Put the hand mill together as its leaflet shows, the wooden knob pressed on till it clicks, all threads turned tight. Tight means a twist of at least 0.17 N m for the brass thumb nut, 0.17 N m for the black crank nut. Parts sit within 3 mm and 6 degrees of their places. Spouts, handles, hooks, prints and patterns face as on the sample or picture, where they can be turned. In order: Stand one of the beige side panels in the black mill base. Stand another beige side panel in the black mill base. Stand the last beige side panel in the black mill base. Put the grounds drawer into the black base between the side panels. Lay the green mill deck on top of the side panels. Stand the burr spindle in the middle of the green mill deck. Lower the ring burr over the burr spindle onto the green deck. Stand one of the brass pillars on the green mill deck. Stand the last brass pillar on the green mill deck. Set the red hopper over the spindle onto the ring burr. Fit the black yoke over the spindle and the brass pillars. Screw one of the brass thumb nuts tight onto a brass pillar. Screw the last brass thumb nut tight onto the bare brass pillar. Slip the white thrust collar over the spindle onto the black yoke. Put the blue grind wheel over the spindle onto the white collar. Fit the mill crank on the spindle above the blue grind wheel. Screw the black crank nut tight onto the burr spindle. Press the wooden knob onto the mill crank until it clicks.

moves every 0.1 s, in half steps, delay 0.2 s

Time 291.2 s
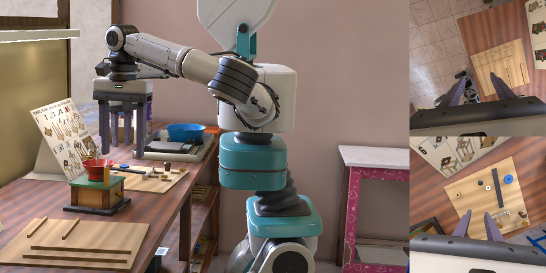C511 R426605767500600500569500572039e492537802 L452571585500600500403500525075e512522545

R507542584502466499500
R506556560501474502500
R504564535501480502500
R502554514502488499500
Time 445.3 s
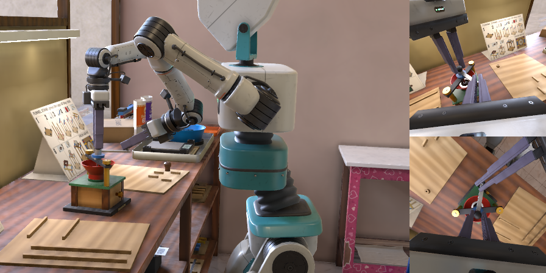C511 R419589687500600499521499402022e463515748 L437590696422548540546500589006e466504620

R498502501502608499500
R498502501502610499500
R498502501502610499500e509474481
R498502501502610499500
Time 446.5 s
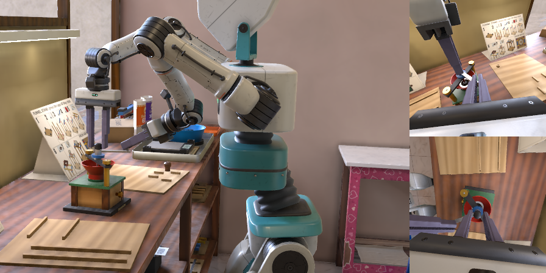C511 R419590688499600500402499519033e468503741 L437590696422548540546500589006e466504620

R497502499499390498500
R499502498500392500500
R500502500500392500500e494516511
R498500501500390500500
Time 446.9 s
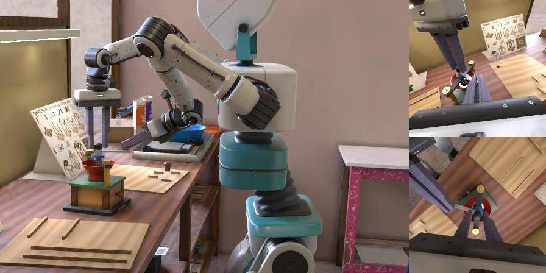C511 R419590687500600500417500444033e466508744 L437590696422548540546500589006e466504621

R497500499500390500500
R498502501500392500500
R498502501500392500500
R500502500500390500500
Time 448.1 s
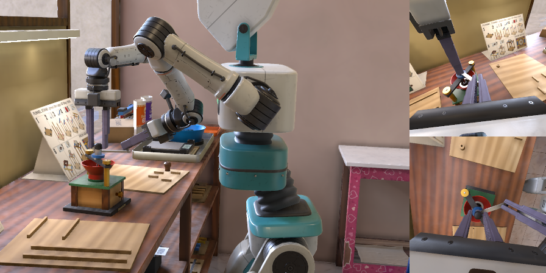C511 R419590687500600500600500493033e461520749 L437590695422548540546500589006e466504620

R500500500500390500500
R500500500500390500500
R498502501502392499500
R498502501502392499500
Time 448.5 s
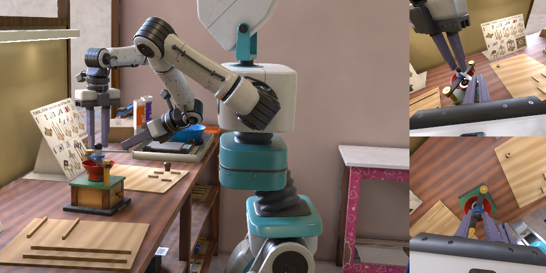C511 R419590687500600500572500569033e460522750 L437590695422548540546500589006e466504620

R499500498500390500500
R500502500500390500500
R498502501500392500479
R498502501500392500500
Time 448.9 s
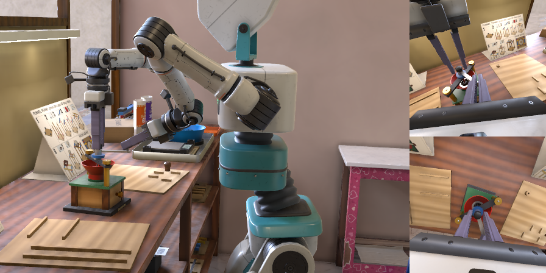C511 R419590687500600500499500600033e459526750 L437590695422548540546500589006e466504620

R498500501500398500500e497504499
R498500501502436499500
R498500501502478499500
hold
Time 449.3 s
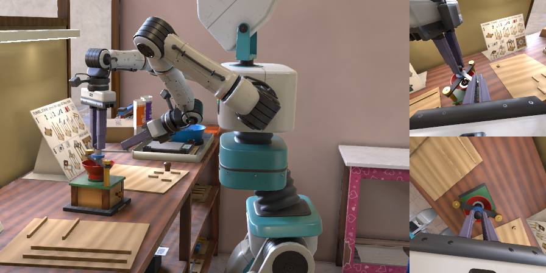C511 R419590687500600500435500576022e459528751 L437590695422548540546500589006e466504620

R498500501500500500500
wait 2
R498500501500546500500
R498500501500592500500
R498500501500608500500
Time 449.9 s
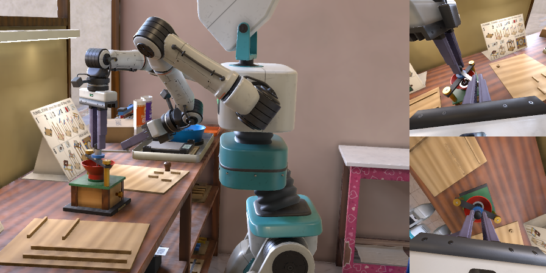C511 R419590687500600501427499569022e459528750 L437590695422548540546500589006e466504621

R498500501500608500500
R498500501500610500500e506480498
R498500501502610499500
R498500501502608499500
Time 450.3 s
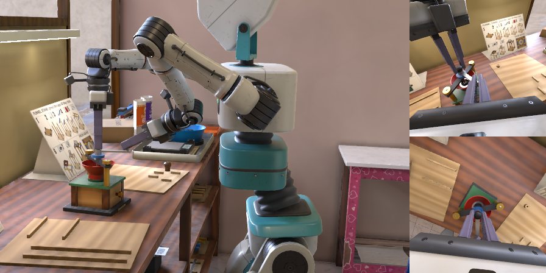C511 R419590687500600500493500600022e459527751 L437590695422548540546500589006e466504620

R498500501502608499500
R498500501502610499500
R498500501502610499500
R498500501502610499500
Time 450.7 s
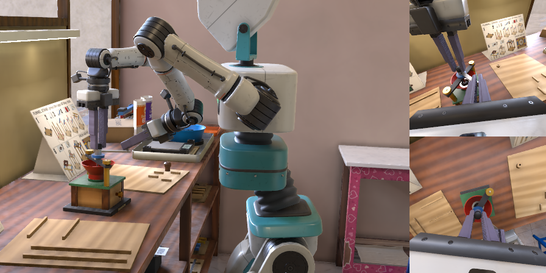C511 R419590687499600500569501573022e460523751 L437590695422548540546500589006e466504620

R498500501501608497500e505482491
R498500501501608497500
R498500501501610497500
R498500501500610500500
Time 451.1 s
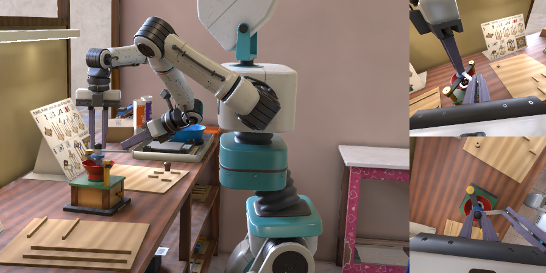C511 R419590687499600500600501499022e461520750 L437590695422548540546500589006e466504620

R498500501500610500500
R497500499500610500500
R497500499500608500500e508476488
R498500501500608500500
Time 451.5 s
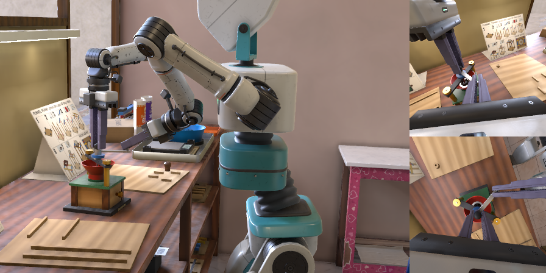C511 R419590687499600500574501433022e462517749 L437590695422548540546500589006e466504620

R498500501502610499500
R498500501502610499500
R496500502502608499500
R496500502502608499500
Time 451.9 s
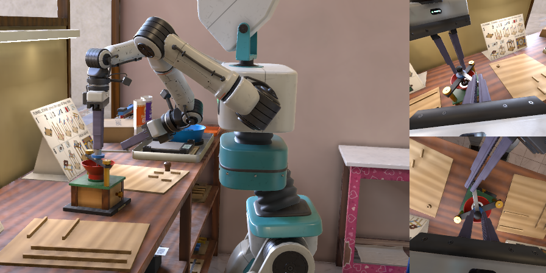C511 R419590687500600500491500400022e464513747 L437590695422548540546500589006e466504620

R496500502502610499500
R496500502502610499500
R498500501504610498500e511474476
R498500501504610498500
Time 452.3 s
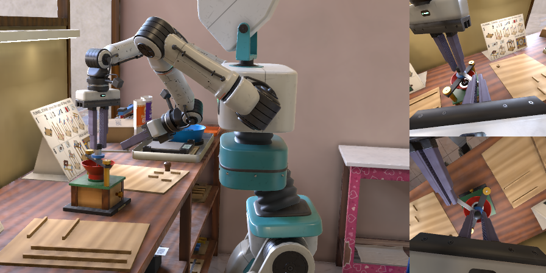C511 R419590687499600499421499439022e465509746 L437590695422548540546500589006e466504620

R498500501502602499511
R499500503501564497500
R498500501501520497500
R498500501501490497500
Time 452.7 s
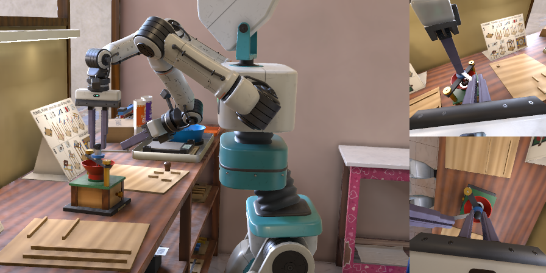C511 R419590687499600500401499514022e468504742 L437590695422548540546500589006e466504620

R498500501499472498500
R500502500499464498500
R500502500500464500500
R500500500500464500500
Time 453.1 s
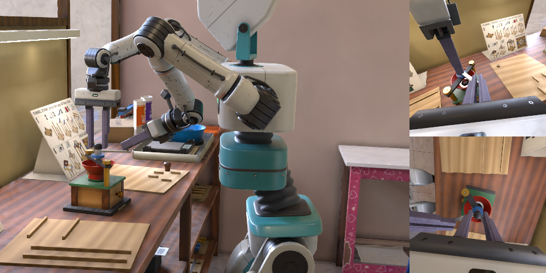C511 R419590687500600500401500514033e467505742 L437590695422548540546500589006e466504621

R500502500502460499500
R498502501500434500500
R498502501500408500500
R498500501500396500500
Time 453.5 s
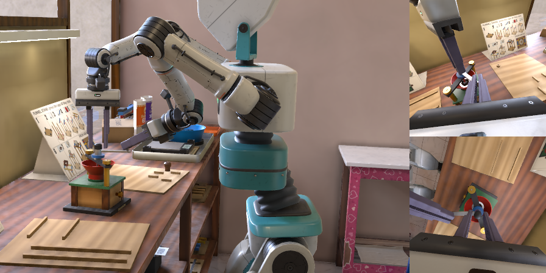C511 R419590687500600500401500485033e466506743 L437590695422548540546500589006e466504621

R500502500500392500500
R498502501500392500500
R498502501500394500500e493514505
R497500499500394500500
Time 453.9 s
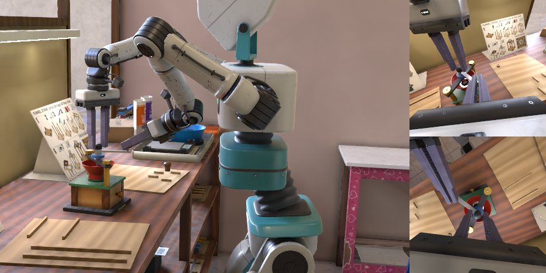C511 R419590687500600500438500422033e464511746 L437590695422548540546500589006e466504621

R500500500500392500500
R498502501500392500500
R498502501500392500500
R498500501500392500500
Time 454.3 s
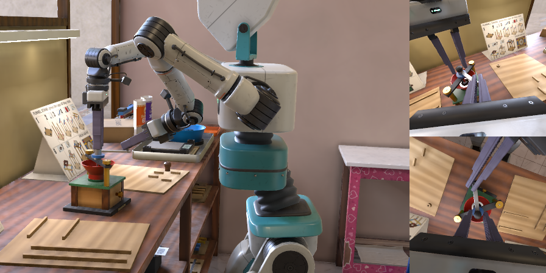C511 R419590687500600500514500401033e463514748 L437590695422548540546500589006e466504621

R500502500502394499500
R499502498502394499500
R499502498499392498500e496512502
R498500501499392498500
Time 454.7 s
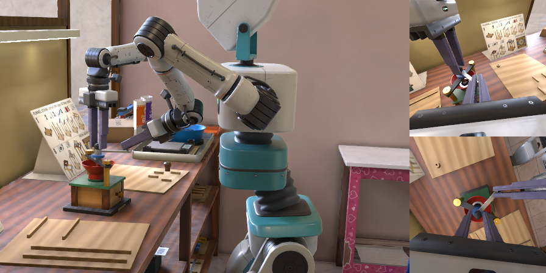C511 R419590688500600500581501442033e461519749 L437590695422548540546500589006e466504621

R498500501500392500500
R498502501500392500500
R498502501500392500500
R497502499500394500500
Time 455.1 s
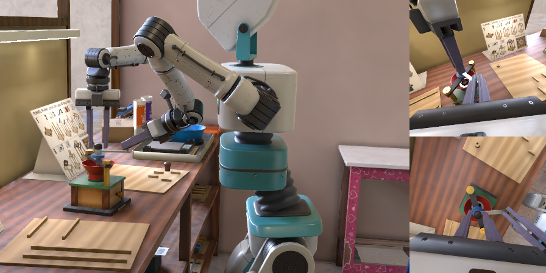C511 R419590687500600500598500519033e461522750 L437590695422548540546500589006e466504621

R500502500500394500479e497506499
R500502500500392500500
R498500501500400500500
R498500501502438499500
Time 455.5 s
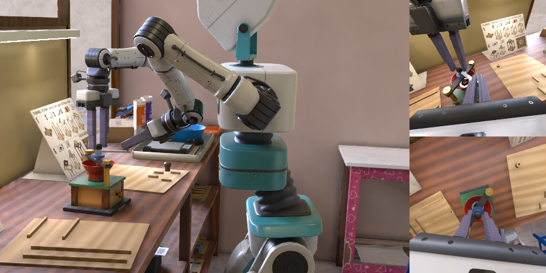C511 R419590687500600500554500584033e460524750 L437590695422548540546500589006e466504621

R498500501500476500500
hold
hold
hold
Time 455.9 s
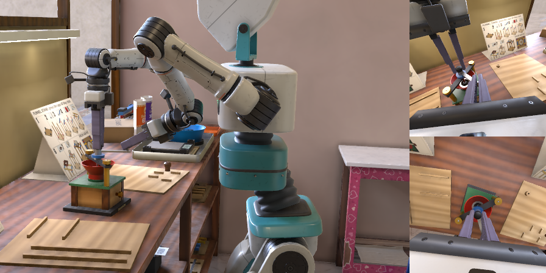C511 R419590687500600500508500600022e459526750 L437590696422548540546500589006e466504620

hold
R498500501500546500500
R498500501500590500500
R498500501500608500500
R498500501500604500500
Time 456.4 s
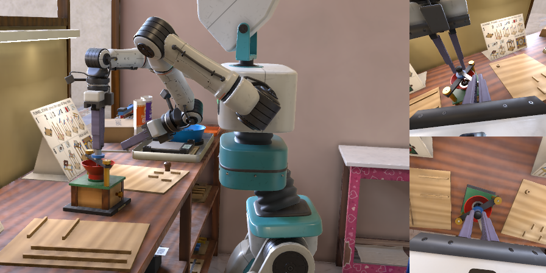C511 R419590687500600500512500599022e459526750 L437590696422548540546500589006e466504620

R500500500500580500500e503486497
R498502501500468500500 L498504501500500500500
hold
L499504503
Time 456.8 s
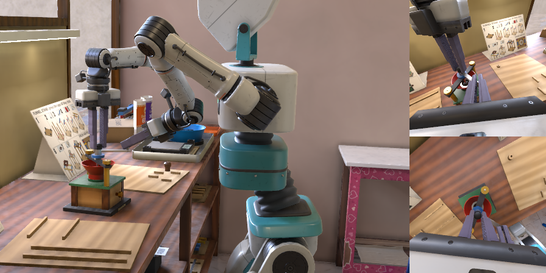C511 R419590687499600500579500561022e460523750 L437589695422548540546500589006e466504620

hold
hold
R498502501500514500500 L500510500498500496500
R498502501500528500500 L498516501500500494500
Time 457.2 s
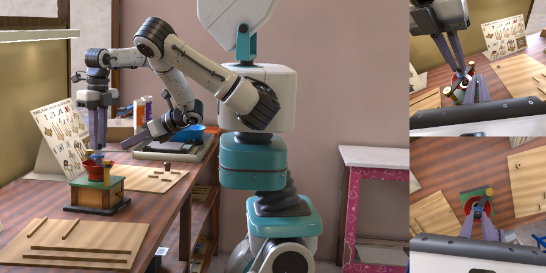C511 R419590687500600500561500580022e460524750 L437589695422548540546501589006e466504621

R498502501500522500500 L498516501500500494500
hold
L498516501
hold
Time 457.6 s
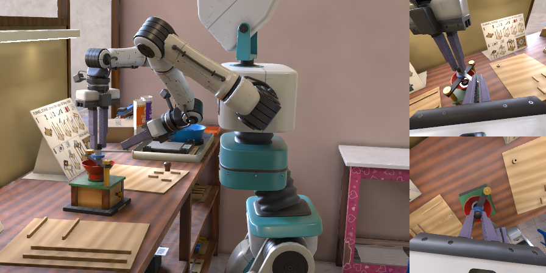C511 R419590687500600500569500572022e460524750 L437589695422549540546500589006e466504620

R498502501500506500500
R498502501500518500500
R498502501500530500500
R498502501500524500500
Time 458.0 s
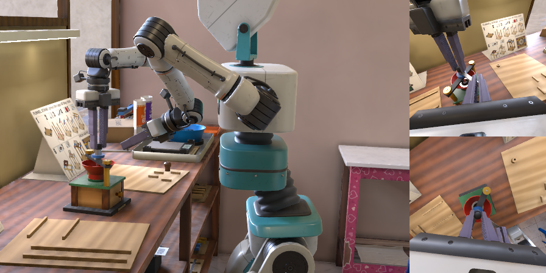C511 R419590687499600500571500570022e460524751 L437589695422549540546500589006e466504620

hold
hold
R496500502499504498515 L498516501
L498514501
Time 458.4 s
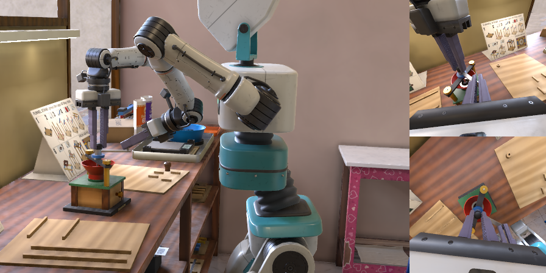C511 R419590687499600500579500562022e460524751 L437589695422549540546500589006e466504620

L499510503
L499506503498502496524
L498504501
hold
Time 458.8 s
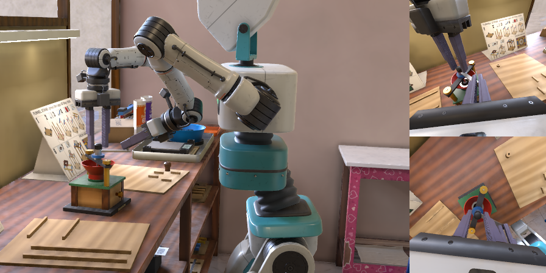C511 R419590688500600500580500561037e460524751 L437589695423549540546500589006e466504619

hold
R500502500
hold
hold
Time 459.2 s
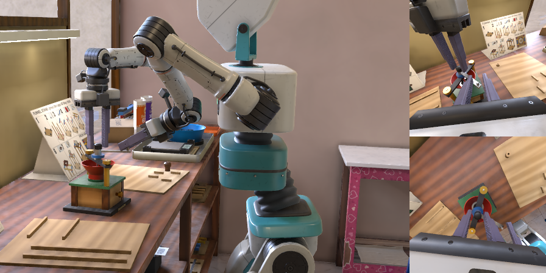C511 R418590688500600500580500560037e460524750 L437590695423550540546500589030e466504619

hold
hold
hold
R502500499
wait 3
R500484500 L513492495
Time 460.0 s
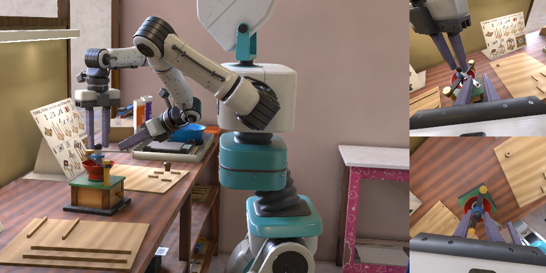C511 R419590688500600500580500560037e460524751 L437590695424551540546500589030e466504619

R500466500500500500509 L527482487e514480496
R503450501 L532472482
R506448508 L528462484499498498500
R511468526 L514448488498498494500e536456461
R520494548500498500500 L501438487495500493500e546450444
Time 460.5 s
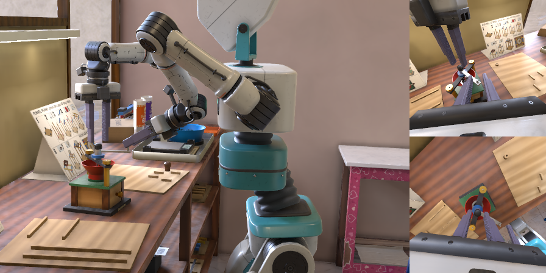C511 R419583688500600500580500560037e461521750 L442586693424551540546500589030e469500617

R529514570 L489448470493500488500e548460419
R536524585 L480468443491500484500e547476400
R538528590502498499500 L472482418490500480500e553492383
R539526592 L468490403488500477500e560502379
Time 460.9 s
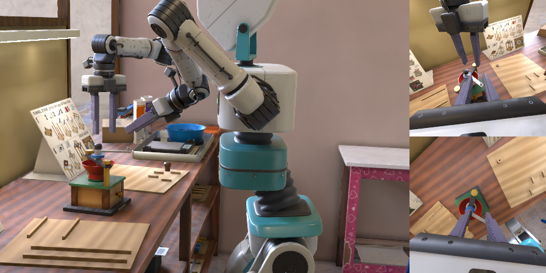C511 R423580698499600500579501561046e464519761 L443575688426556538546500589030e478491605

R541526593 L467492395487500475500e563510391
R540528596499498498500 L469492394485500476500e549532399
R540530596 L473492394485500476500e533552408
R539528594501498497500 L480494391485500474500
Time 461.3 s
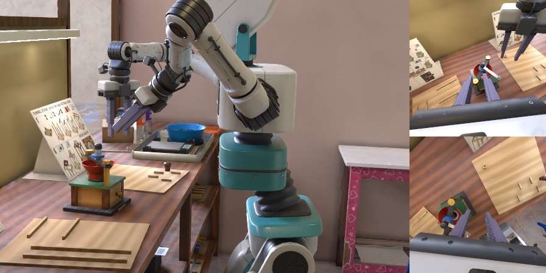C511 R432586718499600500579501562046e473523781 L436571668437571533546500589030e490491580

R539526594 L491492386484500472500
R541528593502498499500 L502490386484500472500
R541528593502498499500 L511490387483500475500e525546455
R539528594502498499500 L520490387483500475500
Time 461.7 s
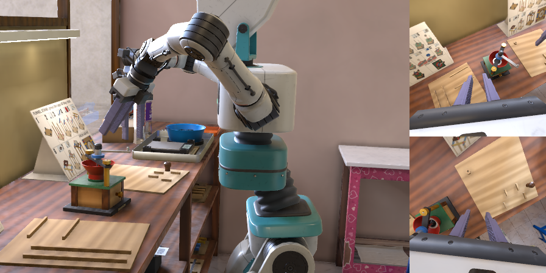C511 R440592739500600499578501563046e488529798 L432569645452584526546499589030e498502561

R539528594502498499500 L531492387482500473500
R539528594 L538490389482500473500
R539526594501498497500 L543488391483500475500e522532475
R539526594 L548488391483498475500
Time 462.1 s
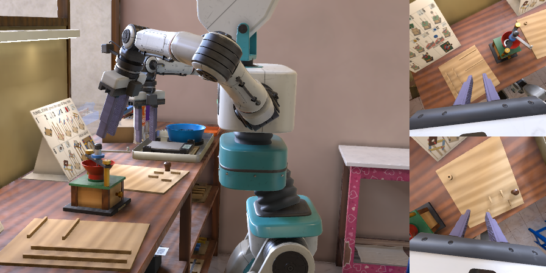C511 R448598757499600500577501564046e506537809 L435567624468593518546499589030e505512552

R539528594502498499500 L547490394483498475500
R539530594 L543492402484500476500
R537534589500498500500 L535510423485500480500
R533540579 L523528447488500486500
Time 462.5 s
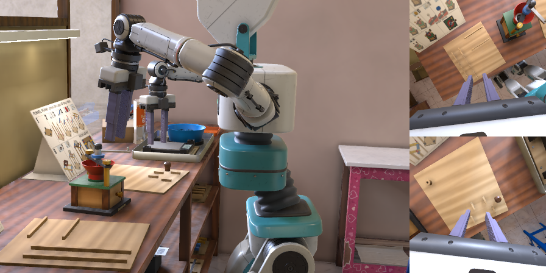C511 R458605780500600500576500565046e524544814 L446564598488599508546499589030e510519547

R524552557502498499500 L512536471491500489500
R515562535 L504534490
R506554515 L500520496
R502538504
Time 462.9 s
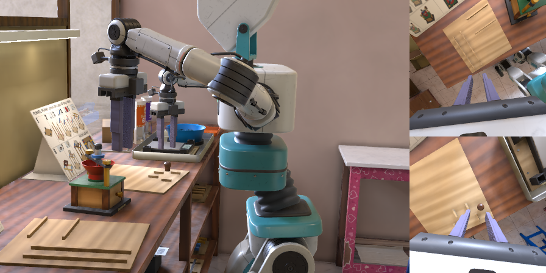C511 R465614797500600499575500567046e538548815 L451569586499600501546499589030e512523545

R498518501e499506498 L500500500
Le502488504
hold
hold
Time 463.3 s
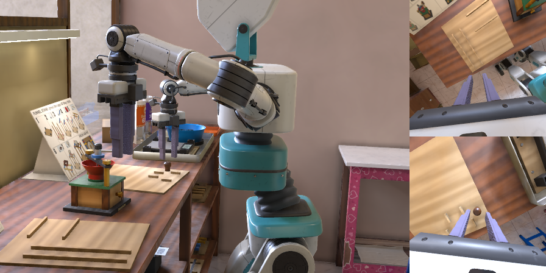C511 R466623799501600500575500567046e539548814 L452572585500600500546500589030e512524545

R499512498
R499524498
R499530498
R499530498
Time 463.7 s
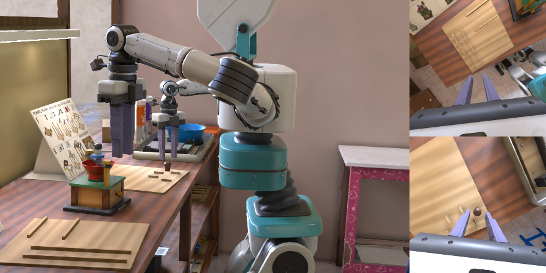C511 R465623799500600500575500567046e538548814 L451572585500600500546500589030e512522545

R500528500
R500520500
R500510500
hold
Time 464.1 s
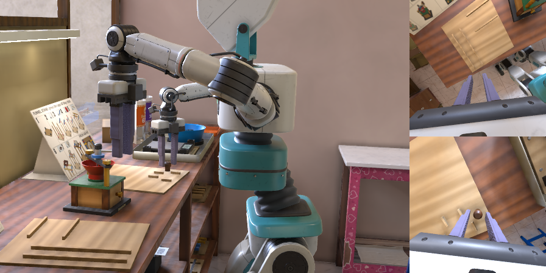C511 R465630798500600500575500567046e537548815 L451571585500600500546500589030e512522545

hold
R500500500500500500468
hold
hold
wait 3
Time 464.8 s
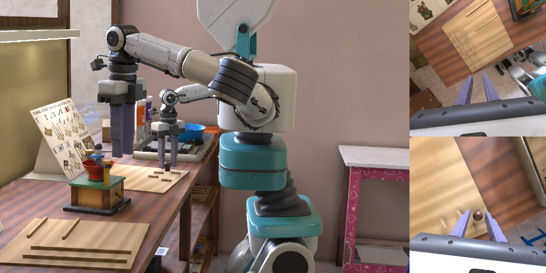C511 R465631799500600500575500567046e537548815 L451571585500600500546500589030e512522545

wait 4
R500484500
R499466498
R500446494
R497432488500500500500
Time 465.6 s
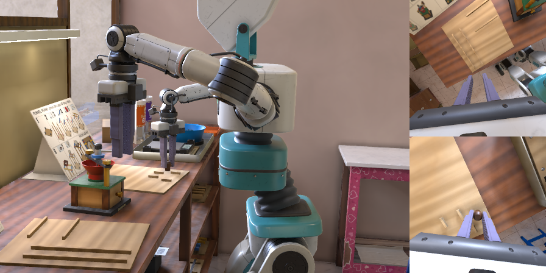C511 R465630799500600500575500567026e537548815 L451571585500600500546500589030e512522545

R491436463501498502500
R486448434
R480456417
R479460409
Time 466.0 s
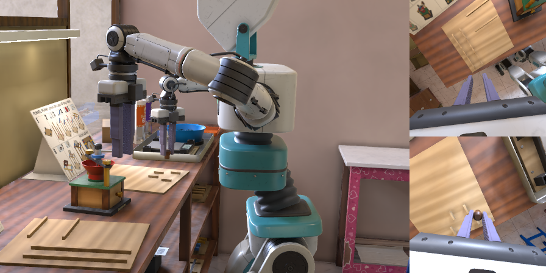C511 R464617794499600500574500567026e537547815 L452571585500600500546500589030e512522545

R478462405498498501500
R478462405e431470490 Le498500501
R478460405
R478458405499500503500
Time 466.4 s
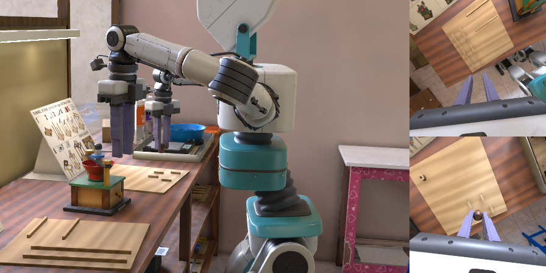C511 R460608775499600501574500568026e525544814 L451571585500600500546500589030e512522545

R479462405
R478462405498498501500
R478462405498498501500
R478460405e423458450
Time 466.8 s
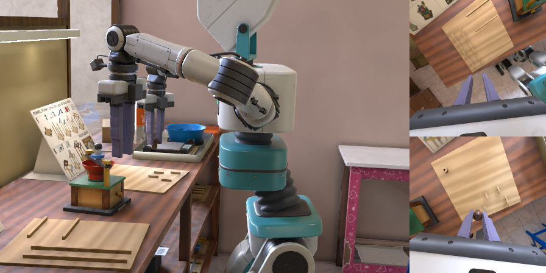C511 R455599754498600501573501568026e507536809 L451571585500600500546500589030e512522545

R478460405499498503500e429454445
R478460405
R478462405
R478462405
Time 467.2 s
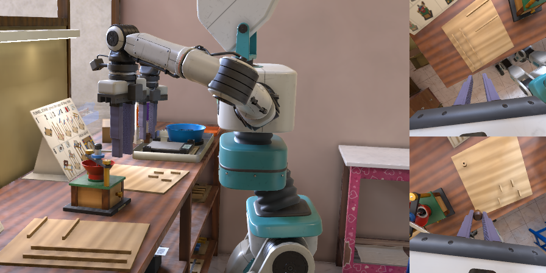C511 R451590733497600501573501569026e489527798 L451571585500600500546500589030e512522545

R478460405499498503500
R478460407e457464423
R480464411e466466423
R481472419e471476430
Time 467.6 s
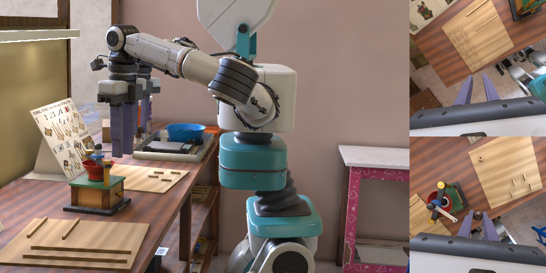C511 R446581713497600501572502569026e475519782 L451572585500600500546500589030e512522545

R484494437e476494447
R489518459499498503500e482504468
R494532481e491510489
R498530494498500501500
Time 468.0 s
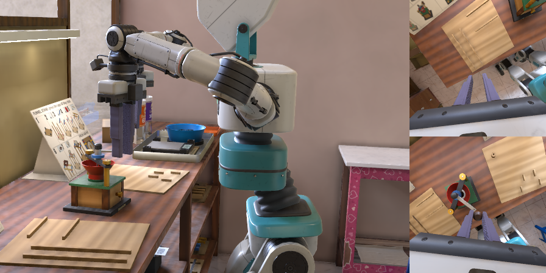C511 R442576695496600501572502570026e468514766 L451571585500600500546500589030e512522545

R499518498
R500506500
hold
hold
